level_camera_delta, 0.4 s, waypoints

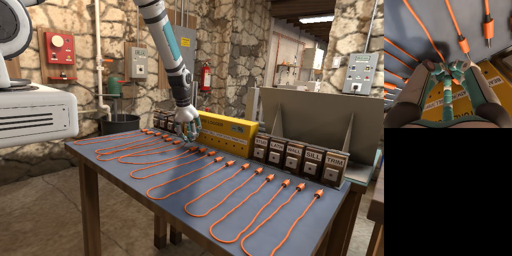R 3 274 919, 19 96 21, 61 -28 74, 17, tips 0 -15 147, 15 -5 147, 10 13 147, -12 14 147, -15 -5 147. Base. Camera 1074, 1 24 97, 100 -6 0

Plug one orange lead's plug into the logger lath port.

R505498505500500500483t500511494i484505491m490486491r512485491l516505490
